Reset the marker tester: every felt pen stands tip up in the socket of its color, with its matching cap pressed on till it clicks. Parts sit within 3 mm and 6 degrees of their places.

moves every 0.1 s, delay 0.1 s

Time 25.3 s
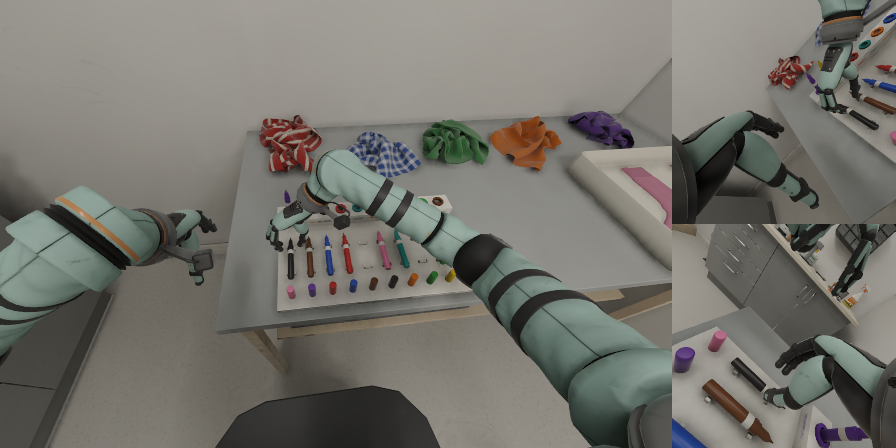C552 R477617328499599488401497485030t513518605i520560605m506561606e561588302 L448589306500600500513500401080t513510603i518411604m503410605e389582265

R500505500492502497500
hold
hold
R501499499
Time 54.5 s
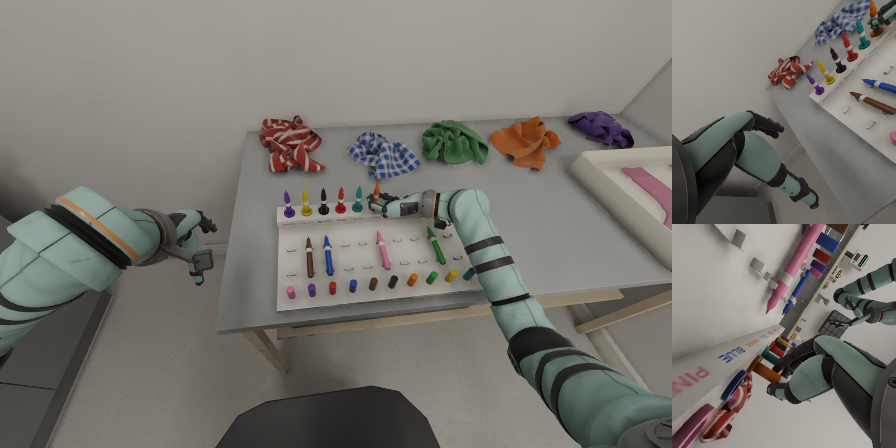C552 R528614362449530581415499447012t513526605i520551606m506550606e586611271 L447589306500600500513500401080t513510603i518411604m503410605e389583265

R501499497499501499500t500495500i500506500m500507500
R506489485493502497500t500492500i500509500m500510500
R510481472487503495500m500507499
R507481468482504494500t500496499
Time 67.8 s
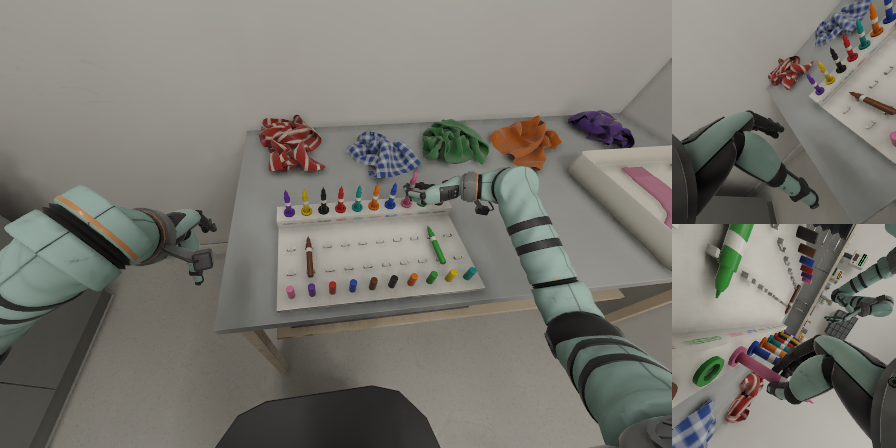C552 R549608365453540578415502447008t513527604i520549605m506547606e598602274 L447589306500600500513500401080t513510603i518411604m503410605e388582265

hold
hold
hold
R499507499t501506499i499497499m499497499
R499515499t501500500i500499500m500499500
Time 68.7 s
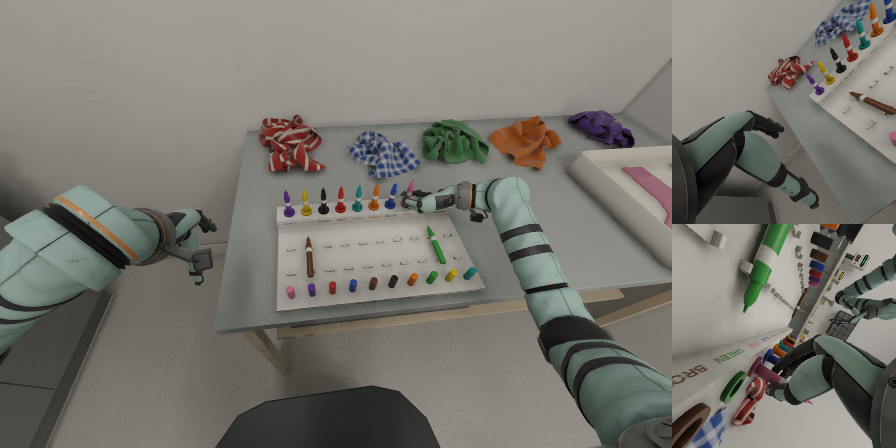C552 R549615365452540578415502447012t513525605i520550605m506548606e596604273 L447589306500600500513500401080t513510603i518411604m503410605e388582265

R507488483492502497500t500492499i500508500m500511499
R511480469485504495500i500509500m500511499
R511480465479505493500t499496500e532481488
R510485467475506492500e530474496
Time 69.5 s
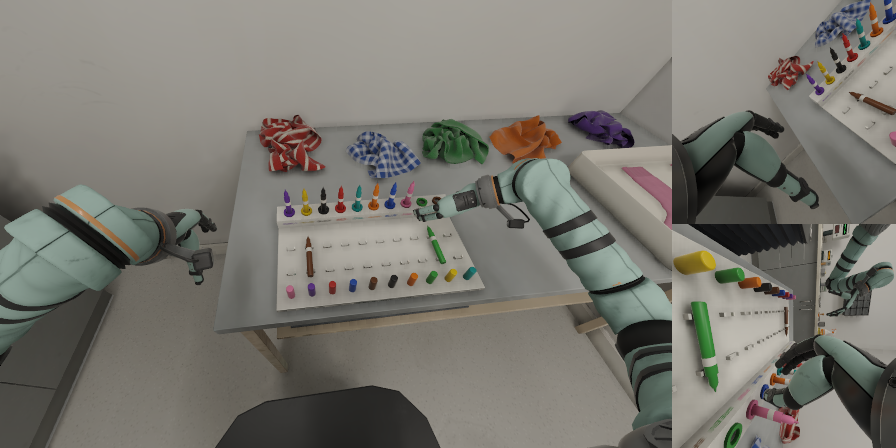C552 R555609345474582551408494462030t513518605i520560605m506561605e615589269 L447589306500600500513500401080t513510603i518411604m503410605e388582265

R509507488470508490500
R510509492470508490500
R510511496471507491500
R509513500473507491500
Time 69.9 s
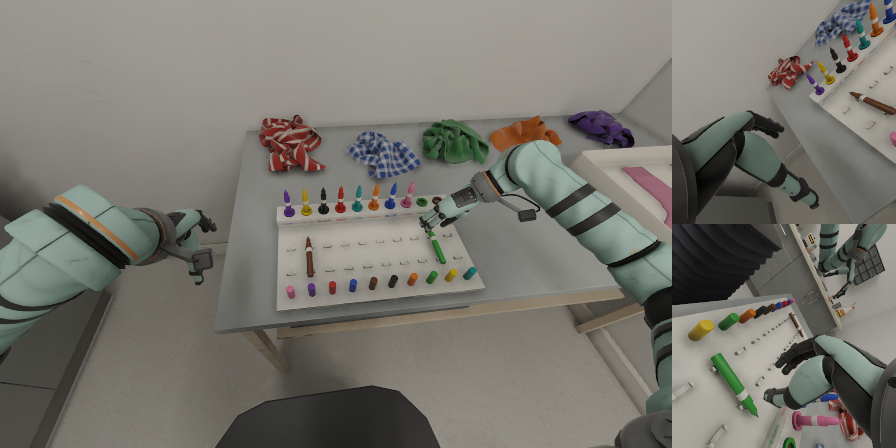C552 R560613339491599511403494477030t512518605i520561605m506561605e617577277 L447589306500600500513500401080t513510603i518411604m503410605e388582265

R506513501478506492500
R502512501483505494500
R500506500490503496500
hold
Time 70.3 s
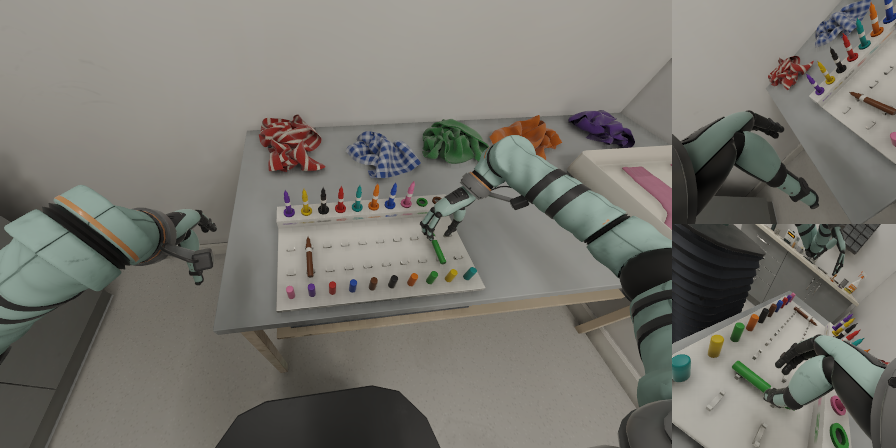C552 R563619338502597477401499487030t512518605i520561605m506561605e611574286 L447589306500600500513500401080t513510603i518411604m503410605e388582265

hold
R500507499501500500500t500505500i500497500m500497500
R500516500t500507500i500495500m500495500
R499516500i500495500m500495500
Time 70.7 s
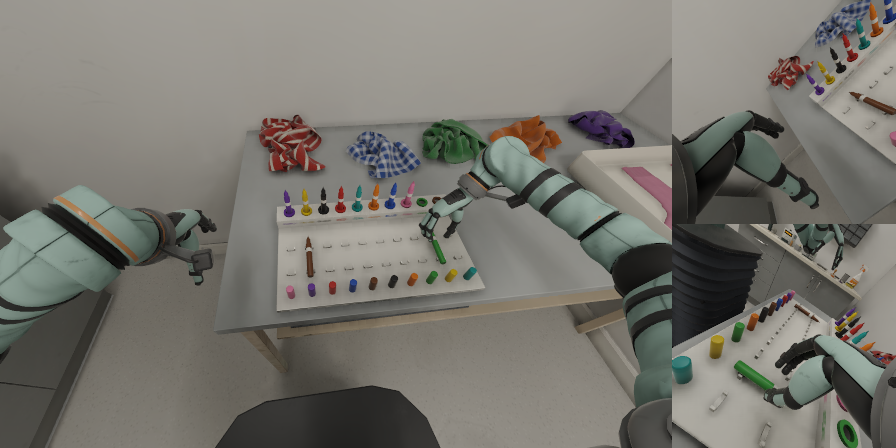C552 R563621338503596474401500488029t513519605i520560605m506560605e610574287 L447589306500600500513500401080t513510603i518411604m503410605e388582265

R499511499t500506500i500495500m500495500
R500505498t500505500i500495500m500495500
R500500498501500500500t500505500i500495500m500495500
Rt500501500i499494500m499495500
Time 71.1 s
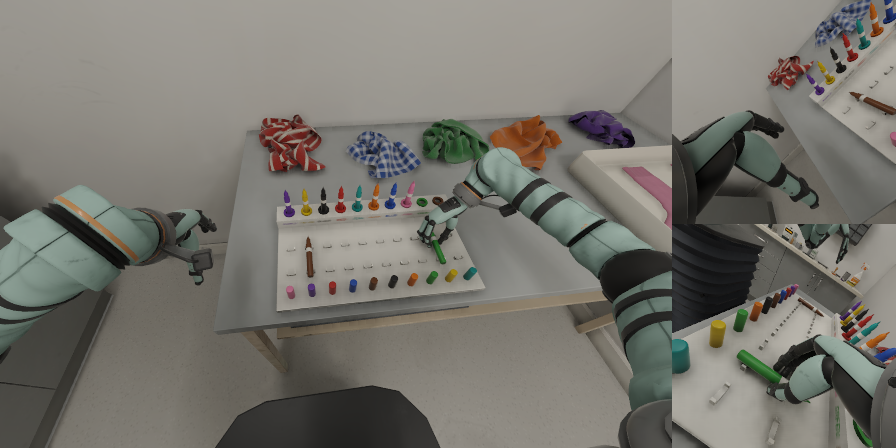C552 R563627338503596474401500488015t513526605i521554605m506554605e608577287 L447589306500600500513500401080t513510603i518411604m503410605e388582265

Ri499494500m499494500
Ri500499500m500494500
Rm500494499
Rm500493499
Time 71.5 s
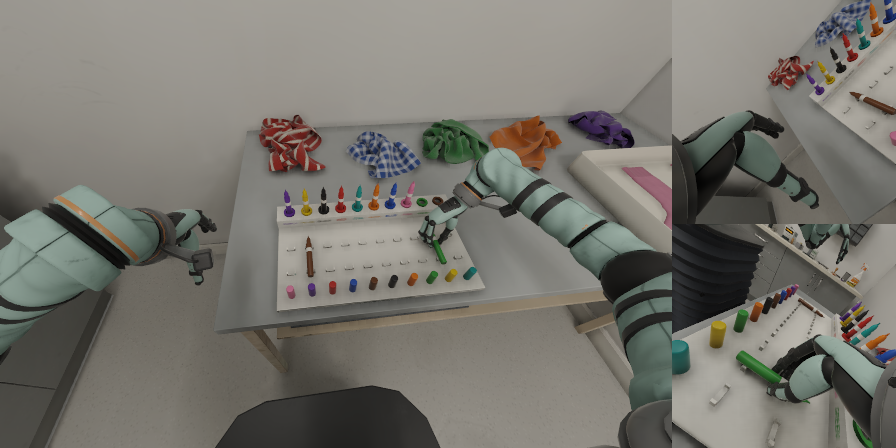C552 R563627338503597475401500488011t512526605i520549606m505550606e608577287 L447589306500600500513500401080t513510603i518411604m503410605e388582265

R501499499t501506499i499496499m500498499
R501493499t501510497i499494498m499496498
R501486500501500500500t501514496i499493498m499495497
R500477500509498503500t501511497i499495499m499496498
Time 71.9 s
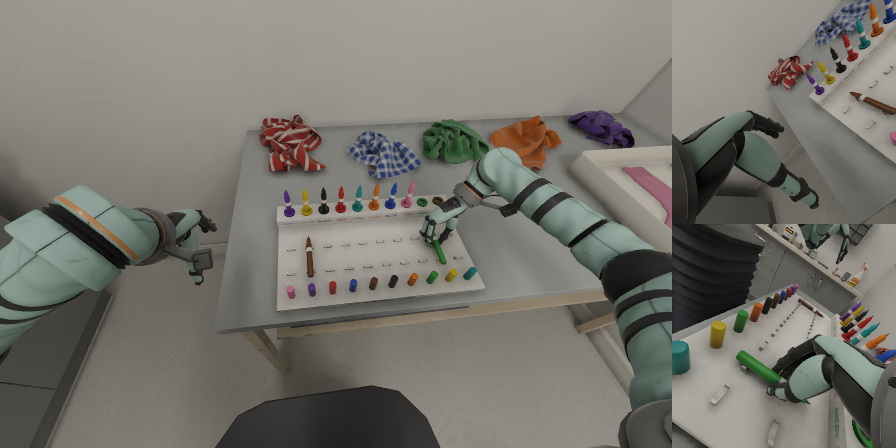C552 R563626338503597474401500488010t513526605i520549606m506548606e609577287 L447589306500600500513500401080t513510603i518411604m503410605e388582265

R499472501517496506500m500496498
R500472506522494508500i499495498
R499474512526493509500t501511497i499494498m500495498
R498478517528493510500i499495498m500496498
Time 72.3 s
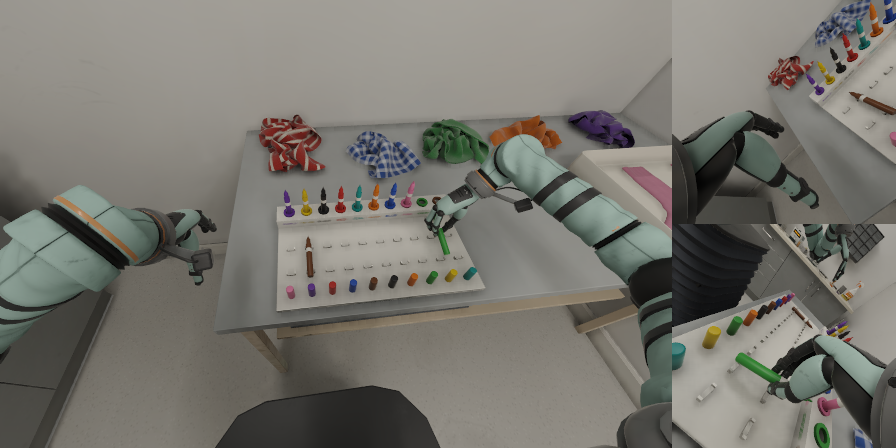C552 R563616341496600497402496482009t512527605i520549606m505548606e614574282 L447589306500600500513500401080t513510603i518411604m503410605e388582265

R498482520529493511500
R498486521530493511500i499494498m499495498
R499489520530493511500t501513496
R498492520530493511500m499494497
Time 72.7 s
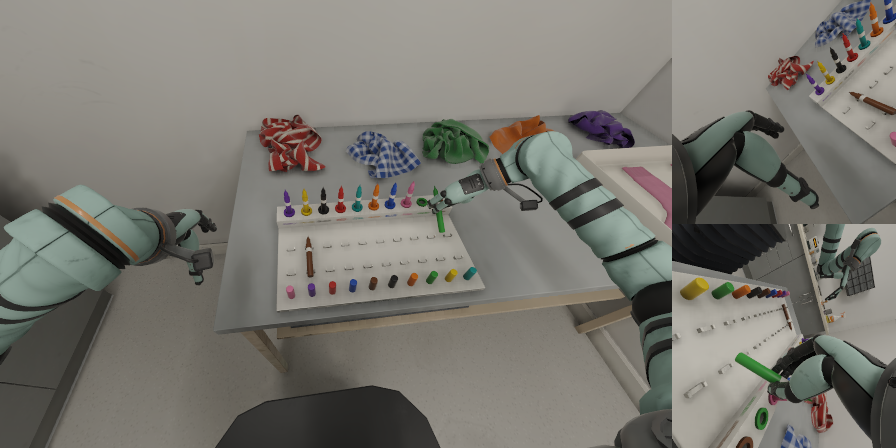C552 R561608351479590538406491468009t512527605i520548606m506548606e615581276 L447589306500600500513500401080t513510603i518411604m503410605e388582265

R498495521530493511500
R498498521530493510500i498493498
R498500519528494509500
R498502513525495509500
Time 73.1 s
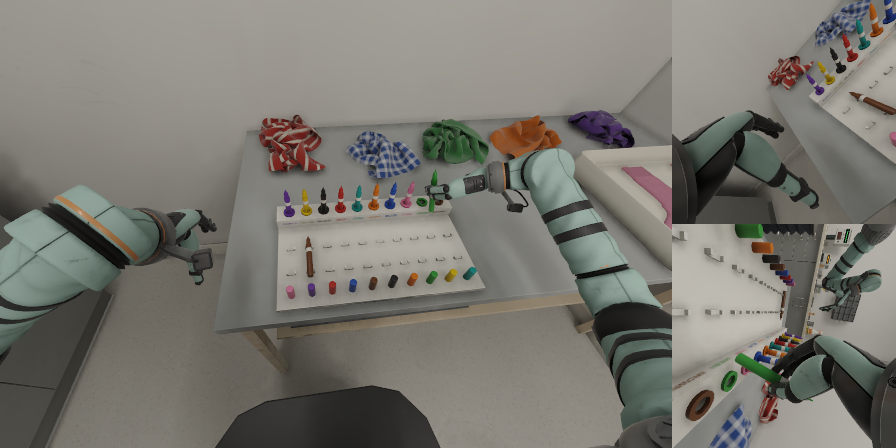C552 R560605361460560569411493454008t512527605i520548606m505548605e608593274 L447589306500600500513500401080t513510603i518411604m503410605e388582265

R499502507521496507500
R499500502512498504500t502511497i499494498m500495498
R499499499504499501500t502510497i499495498m500496498
hold
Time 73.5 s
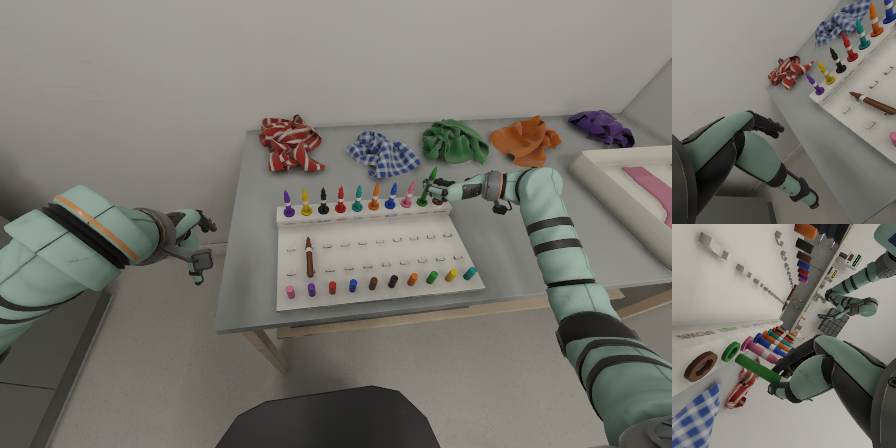C552 R560605366450533580415499448008t512527605i520548606m505548605e601601273 L447589306500600500513500401080t513510603i518411604m503410605e388582265

hold
Rt501509497
hold
R500499499499500500500
R500501500498500501500
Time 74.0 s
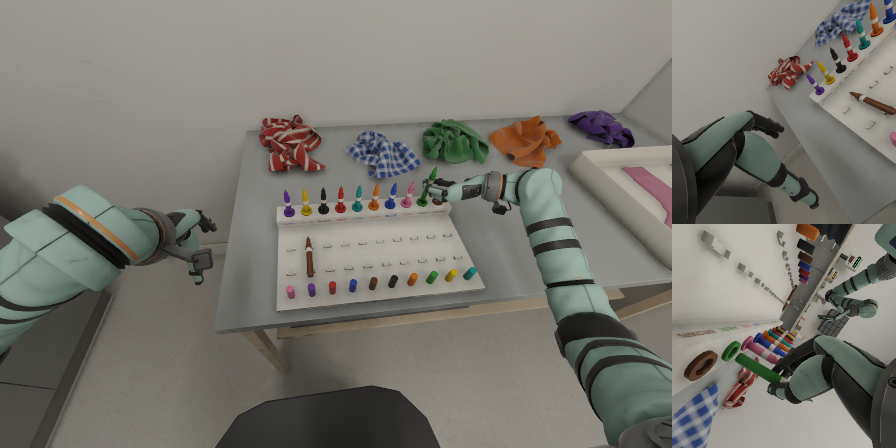C552 R560605366450533580415499447009t512527605i520549606m505548605e601601273 L447589306500600500513500401080t513510603i518411604m503410605e388582265

R500502500498500501500
R500503499
R500505499
R500505499
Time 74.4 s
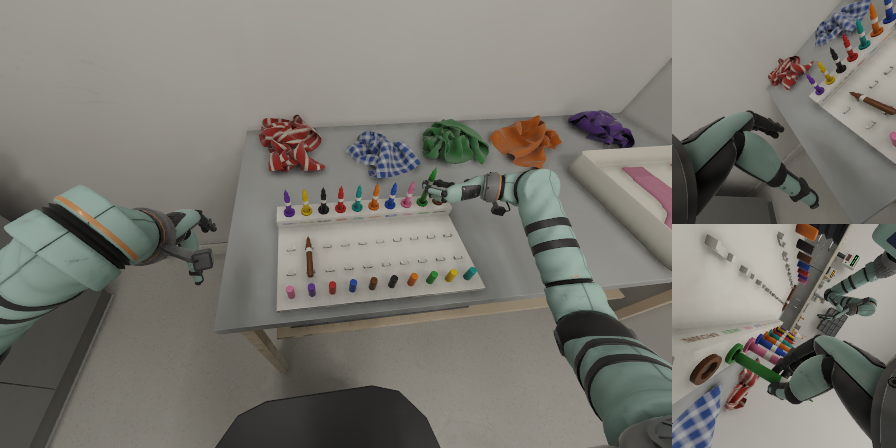C552 R560607366450535579415497447009t512527605i520548606m505548605e600601274 L447589306500600500513500401080t513510603i518411604m503410605e388582265

R500503499
hold
R499499498
hold
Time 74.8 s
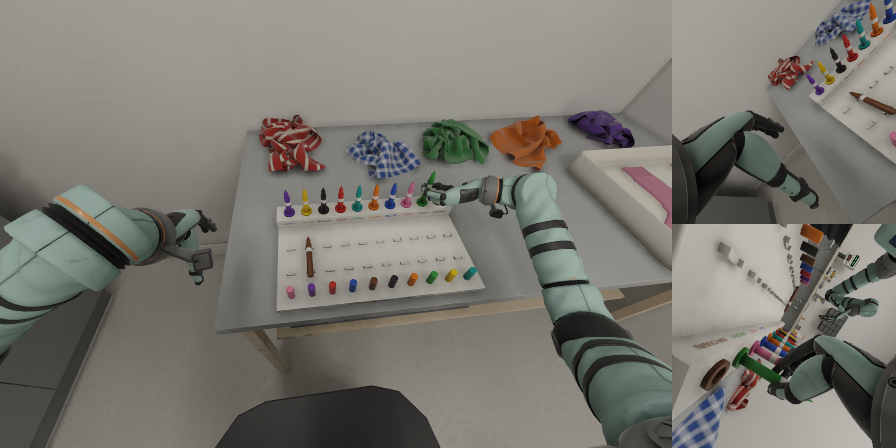C552 R560609366450535579415497447009t512527605i520548606m505548605e600601273 L447589306500600500513500401080t513510603i518411604m503410605e388582265

R500498499
R500503499t500505499i500497499m500498499
R500511499t500501500i500499500m500499500
R500514499t500499500i500501500m500501500
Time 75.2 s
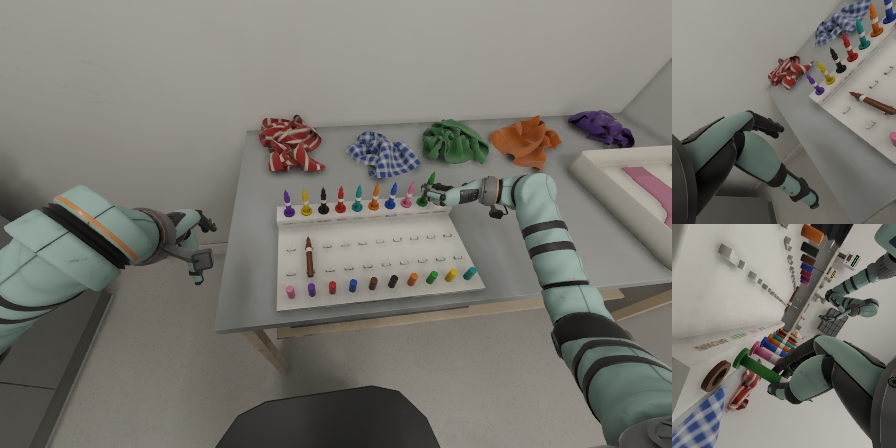C552 R560610366450535579415497447009t512527605i520549606m505548605e599602273 L447589306500600500513500401080t513510603i518411604m503410605e388582265

R499510499t500499500i500502500m500502500
R499505499t500498500i500503500m500503500
R500501499t500497500i500503500m500503500
R503495493497501499500t500492500i500509500m500509500
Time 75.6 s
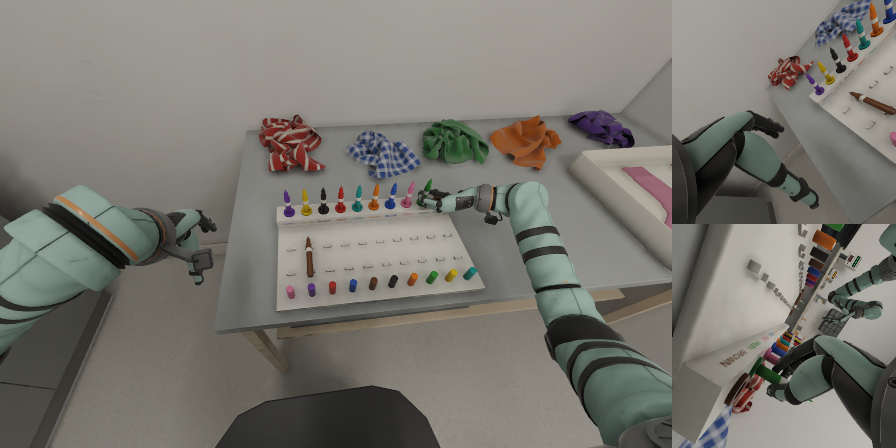C552 R560615366450535579415497447013t512525605i520551606m505550605e598603273 L447589306500600500513500401080t513510603i518411604m503410605e388582265

R507487482492502497500i500509500m500510500
R508483475488502496500t501496500
R505484473486503495500
R495487474483504494500m500501500
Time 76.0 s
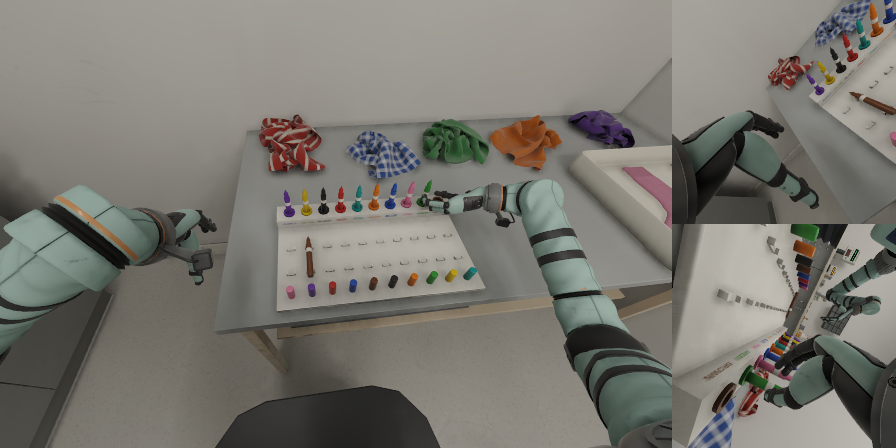C552 R563611360453545576413495450029t512518605i520560606m505560606e604601268 L447589306500600500513500401080t513510603i518411604m503410605e388582265

R482490476481504493500e515486497
R467493476479504493500e509486506
R452495476478504493500e503486515
R443497477479504493500e496487524
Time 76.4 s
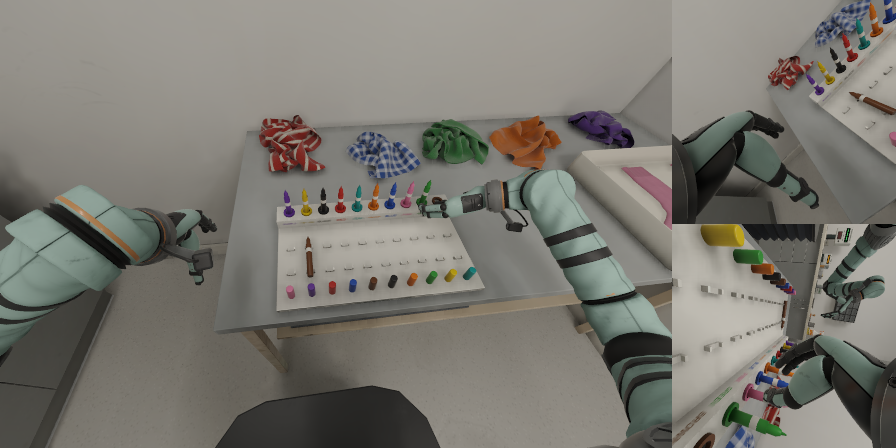C552 R556608349464569563410491458030t513518605i520561606m505561606e611595266 L447589306500600500513500401080t513510603i518411604m503410605e388582265

R438499478479505492500e487488532
R438502479478505492500e479490538
R440503482478504493500e472491540
R442504484478504493500e465492540
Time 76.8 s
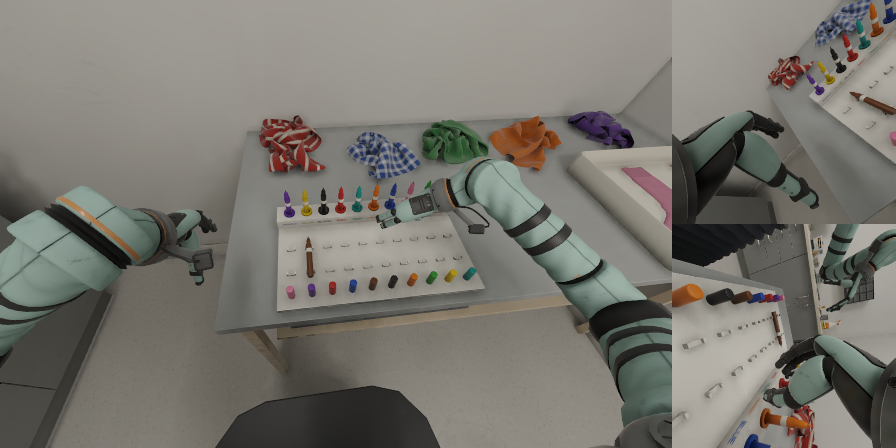C552 R531610339478589540405491469030t513518605i520561606m505561606e607590278 L447589306500600500513500401080t513510603i518411604m503410605e388582265

R443505486478505493500e458493538
R444507488479505493500
R444508490480505493500
R449508492480505493500
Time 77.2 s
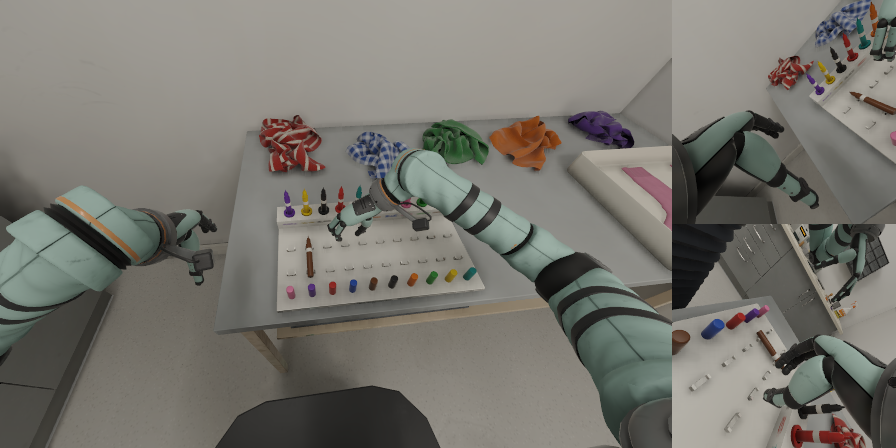C552 R506613332491599510403493478030t513518605i520561606m505561606e590587295 L447589306500600500513500401080t513510603i518411604m503410605e389582265

R458509495482504493500
R471509497485503495500
R484508498487503496500
R493506499491503497500
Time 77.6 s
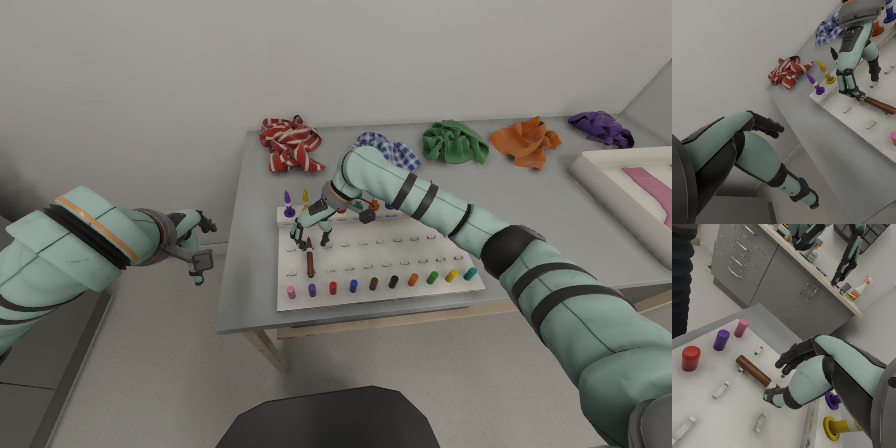C552 R489618329501598482401498486030t513518605i520561606m505561606e571584303 L448589306500600500513500401080t513510603i518411604m503410605e389582265

R498502499
hold
hold
R501507499t500505500i500495500m500497500
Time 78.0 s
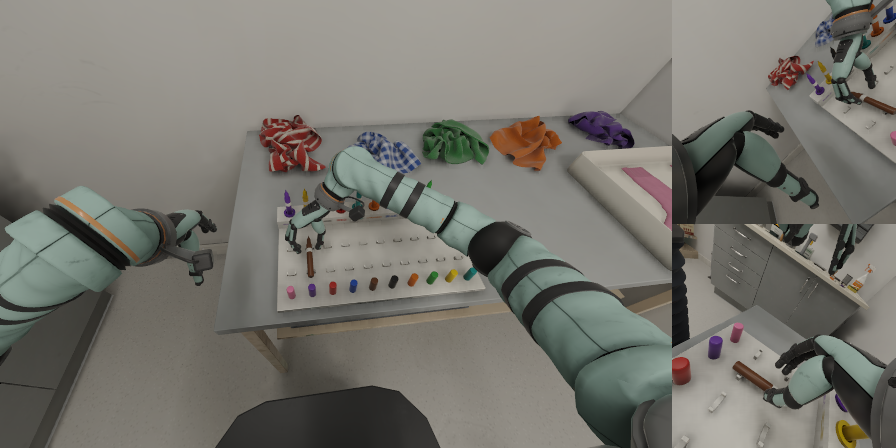C552 R487620329503597474401500488030t513518605i520561606m505561606e568583304 L448589306500600500513500401080t513510603i518411604m503410605e389582265

R501516499t500507500i500493500m500494500
R500516499i500493500
R500511499t500506499i500492499m500494499
R501505499t500506499i500493499m500494499
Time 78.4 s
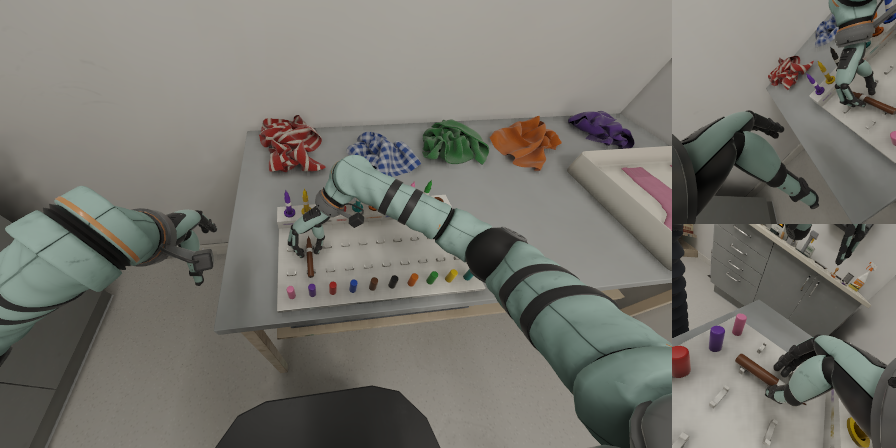C552 R487625329503597474401500488019t513523605i520555606m505556606e567586303 L448589306500600500513500401080t513510603i518411604m503410605e389582265

Rt500505500i500493500m500495500
Rt500499500i500498500m500496500
Ri499500499m500495500
Rm500495500
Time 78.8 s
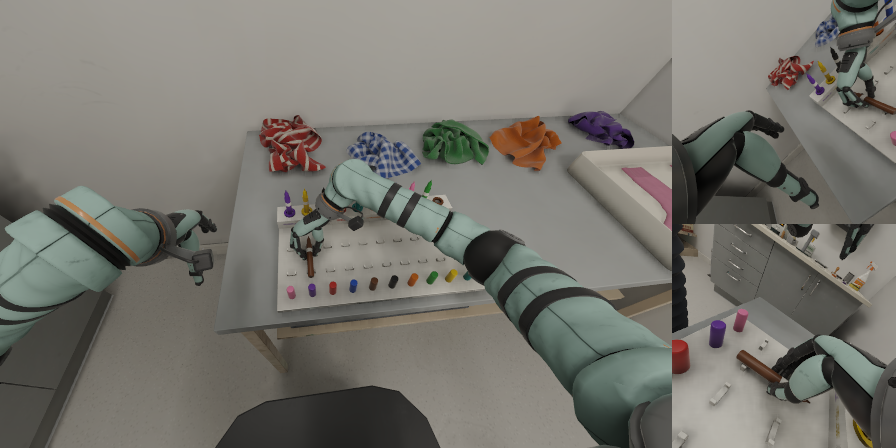C552 R487627329503597474401500488011t513526605i521549606m505550605e567587302 L448589306500600500513500401080t513510603i518411604m503410605e389582265

Rm500495500
Rt500503499m500499499
R501498499t500508498i500498499m500498498
R501493499t501511497i500496499m499497498
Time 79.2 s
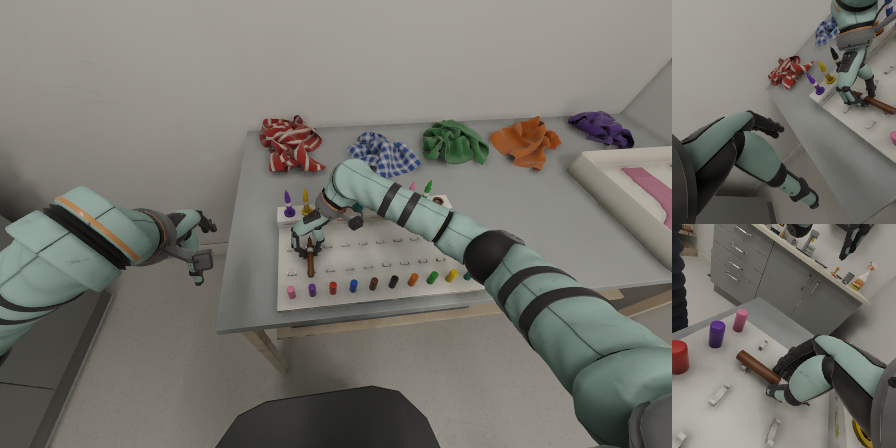C552 R487627329503597474401500488012t513524605i520550605m506548606e567587302 L448589306500600500513500401080t513510603i518411604m503410605e389582265

R501486499501500500500m499496498
R505481499505499502500t500507498
R510478500510497504500
R522479505514496505500i499496499
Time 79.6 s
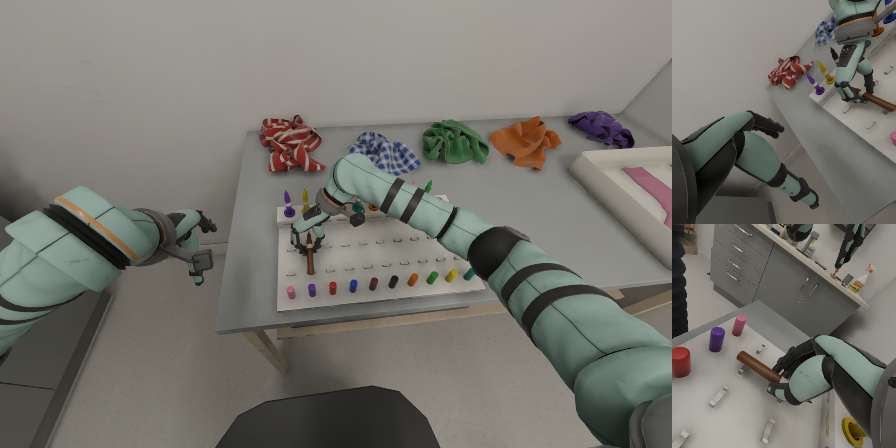C552 R487622329502597478401499488009t513527604i520549605m505548605e569585303 L448589306500600500513500401080t513510603i518411604m503410605e389582265

R534480509516496506500t500508498
R547482514518496507500t501510498i499495499m500495498e541503484
R555483518520495507500t501510497i499495498e544504479
R560485520520494507500e543503476
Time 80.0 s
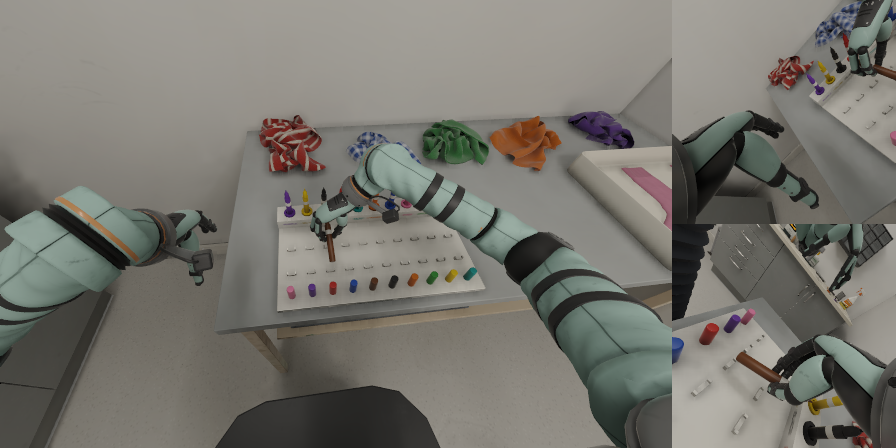C552 R501614334494600502402494481009t513527604i520549605m505548605e584585299 L448589306500600500513500401080t513510603i518411604m503410605e389583265

R561488521520494507500
R561489522521495507500
R561491522521495507500
R561493522521495507500
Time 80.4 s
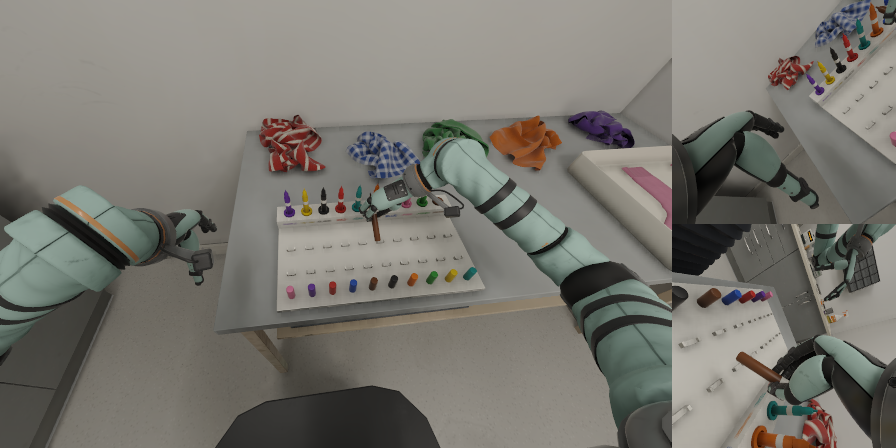C552 R527608345481593532405491471009t513527604i520549605m505548605e602586287 L447589306500600500513500401080t513510603i518411604m503410605e388582265

R560494522521495507500e514510476
R560495522521495507500e507511481
R558498523521495507500
R549500521521496507500
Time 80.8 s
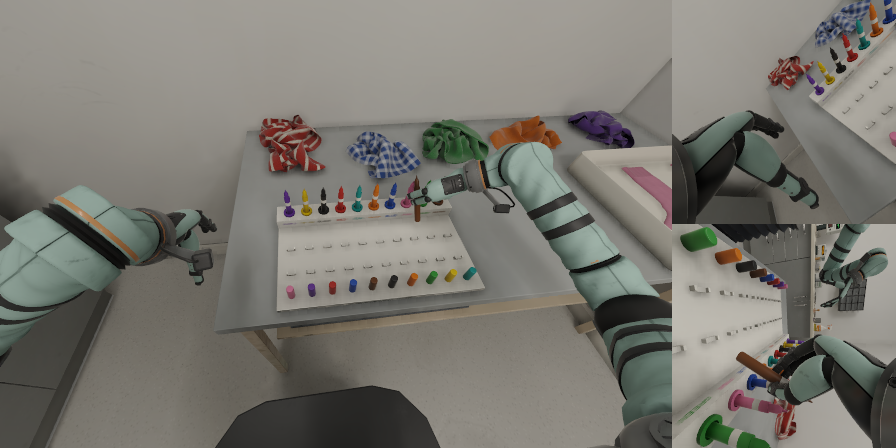C552 R553605355468576557409491460009t513527604i520549605m505548605e610590276 L447589306500600500513500401080t513510603i518411604m503410605e388582265

R539501519520496507500
R525501516519496507500
R512501512518496506500
R504501507516497505500
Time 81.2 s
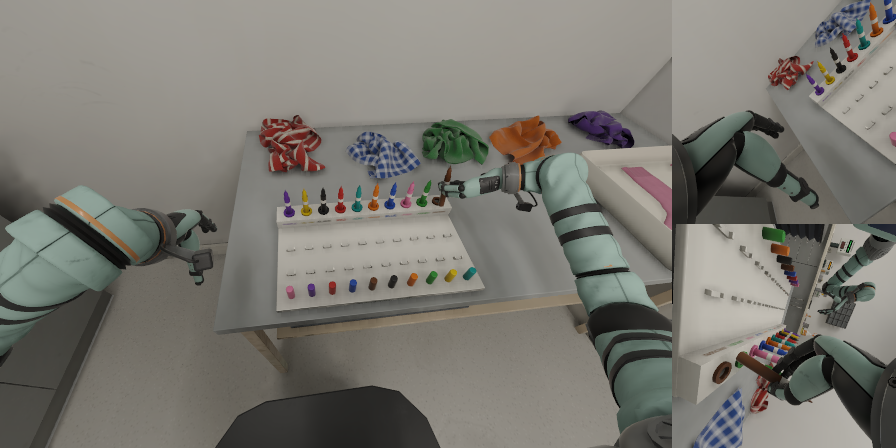C552 R570605365456552573413494451009t513527604i520549605m505548605e607593274 L447589306500600500513500401080t513510603i518411604m503410605e388582265

R500501504513498504500
R499500501508499503500t501506499i499496499m500497499
hold
hold
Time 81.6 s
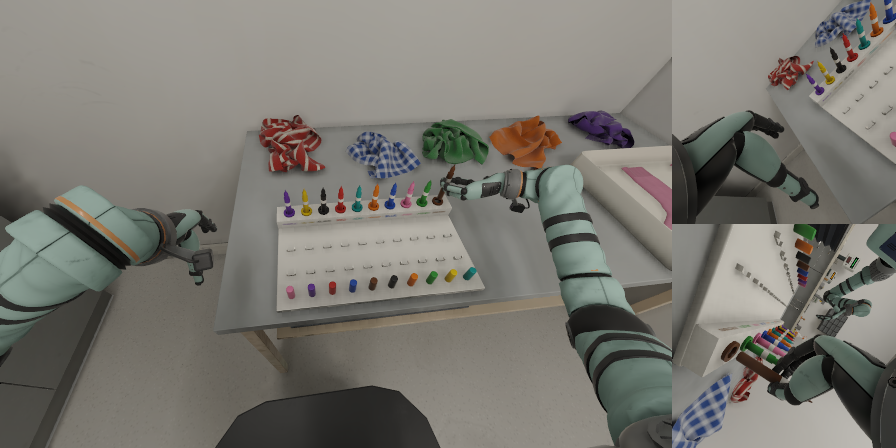C552 R571605367450534580415499447009t513527604i520549605m505548605e603597275 L447589306500600500513500401080t513510603i518411604m503410605e388582265

hold
R500501499501500499500
R500503499
R499504498501500500500
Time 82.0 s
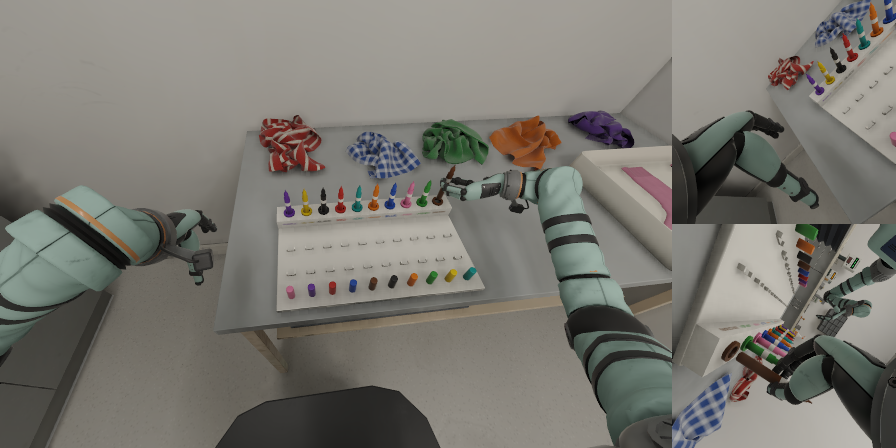C552 R571605367450533580415499447009t513526605i519549605m506548605e603597275 L447589306500600500513500401080t513510603i518411604m503410605e388582265

R499505498
R500505499
R500504499
R499502499
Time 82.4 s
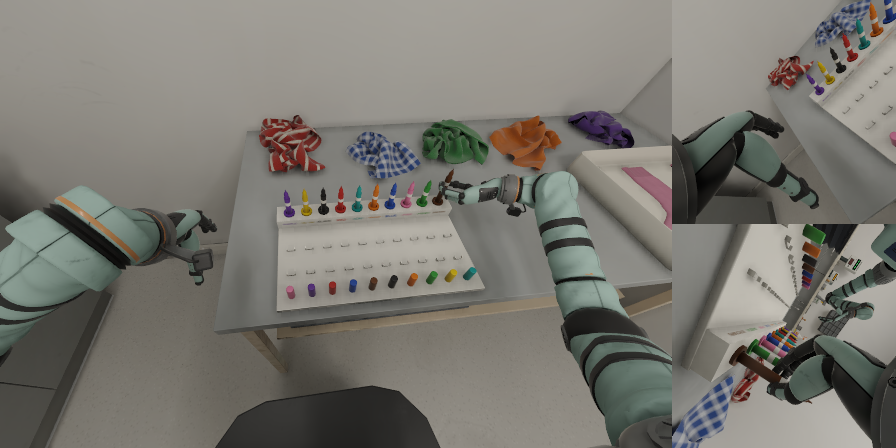C552 R571608367450533580415500447009t513526605i519549605m506548605e602599274 L447589306500600500513500401080t513510603i518411604m503410605e388582265

hold
hold
hold
R500506499t500504499i500498499m500498499
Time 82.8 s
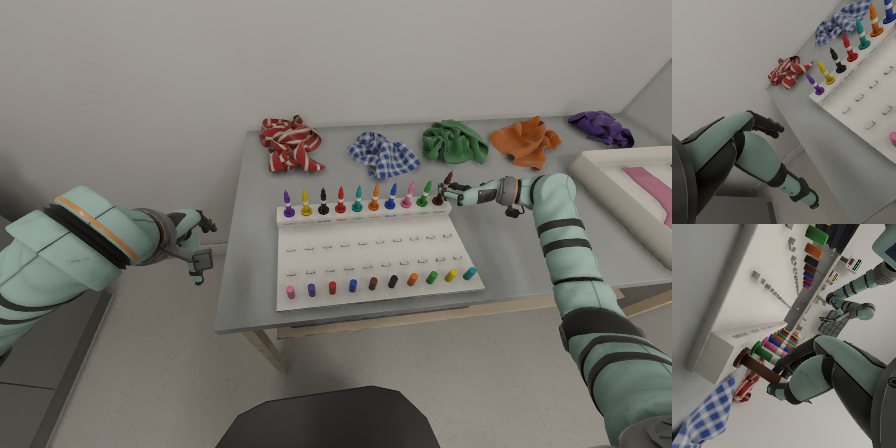C552 R571609367450533580415500447009t513526605i519549605m506548605e602599274 L447589306500600500513500401080t513510603i518411604m503410605e388582265

R500514499t500501500i500500501m500499500
R499513499t500499500i500501500m500501500
R499508499t500498500i500502500m500502500
Rt500498500i500502500m500503500
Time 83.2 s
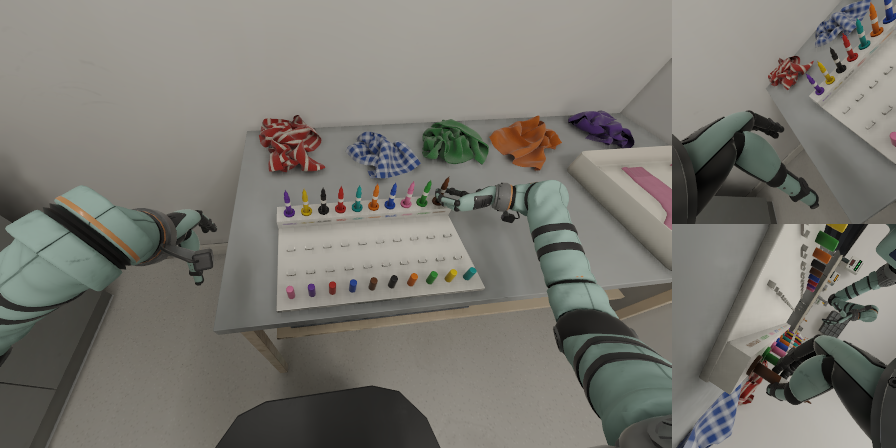C552 R571615367450533580415500447012t513525605i520549605m506549605e600600274 L447589306500600500513500401080t513510603i518411604m503410605e388582265

R501498494499500499500t500497500i500503500m500503500
R508490472495502498500t500493500i500509500m500510500
R513482449489504497500t500494500i500509500m500510500
R508481441485505495500
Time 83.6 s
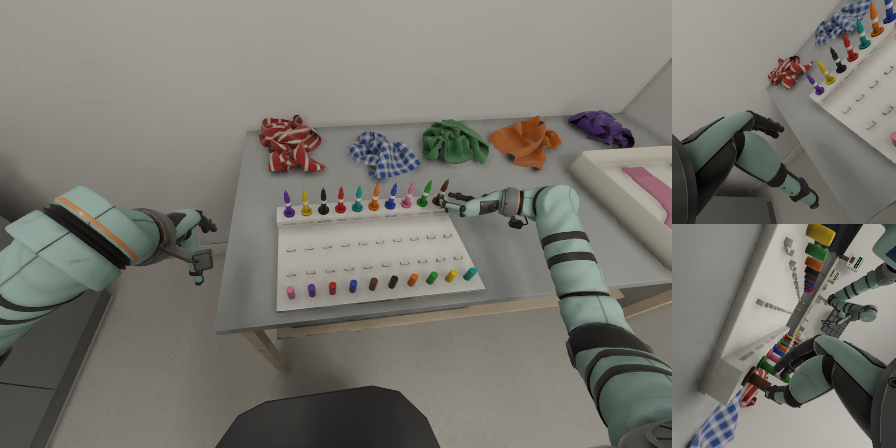C552 R574613359453538580414499450023t513520605i520556605m506556605e603601269 L447589306500600499513499401080t513510603i518411604m503410605e389582264

R497484443482505494500
R480489448479506494500
R464493452477507494500
R451495456477507493500
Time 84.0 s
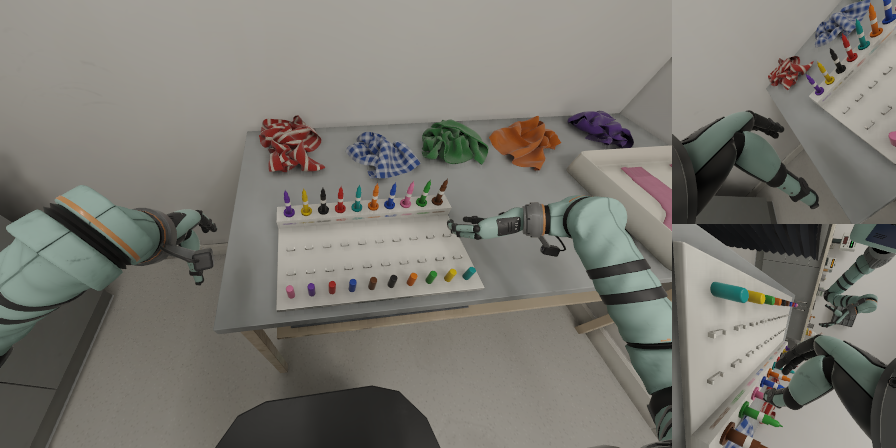C552 R569608336466564569408494460030t513518605i520560606m506561605e617597249 L447589306500600500513500401080t513510603i518411604m503410605e388583265

R445497459477506493500
R446500464476506494500
R449502470476507494500e499485536
R451504476477507493500e489492545
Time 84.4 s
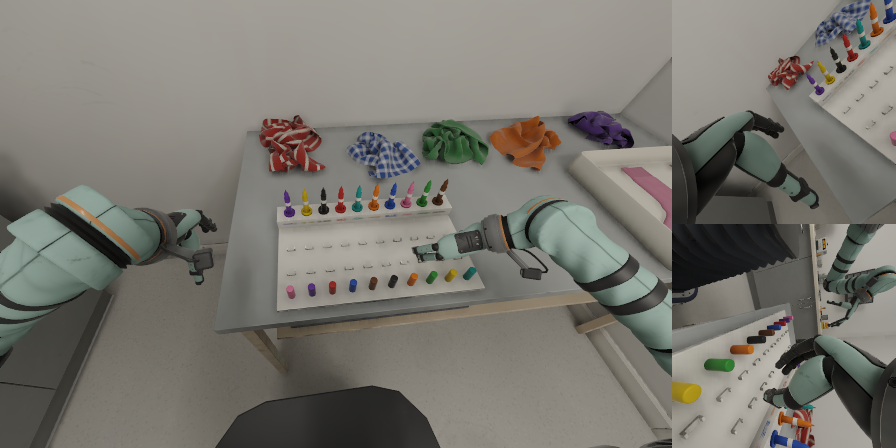C552 R547609319481587545404493473031t513517605i520560606m506561605e623587252 L447589306500600500513500401080t513510603i518411604m503410605e388583265

R452505481477507493500e480496550
R455507486478507493500e474500549
R461508491480507494500e471503543
R473508496483506495500
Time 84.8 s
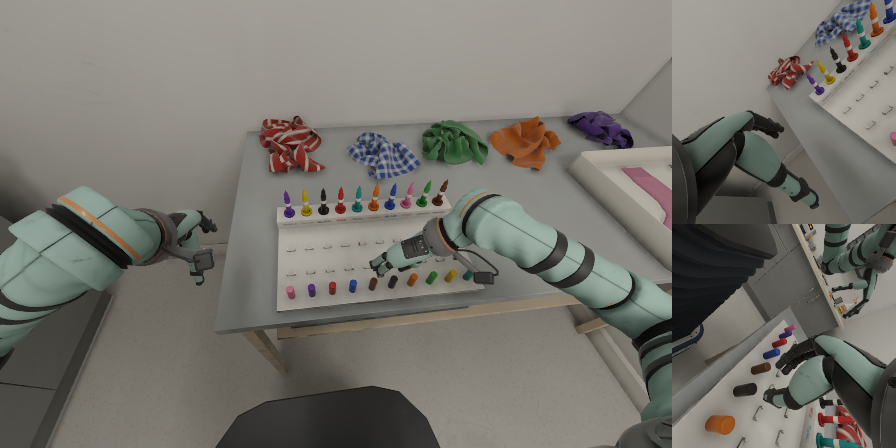C552 R528613311495599516401497486031t513517605i520560606m506561605e616585272 L447590306500600500513500401080t513510603i518411604m503410605e389583265

R485507498487504496500
R494504499493502498500
hold
hold
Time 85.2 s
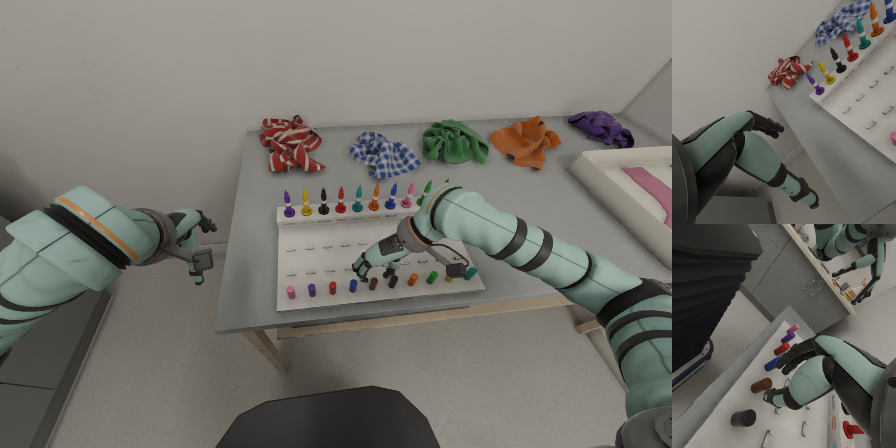C552 R522616310500600500400500492031t513517605i520560606m506561605e609585281 L447589306500600500513500401080t513510603i518411604m503410605e389582265

R500499499500500500500
R500501499t500505500i500497500m500497500
R500509499t500507500i500494500m500494500
R501517499t500507500
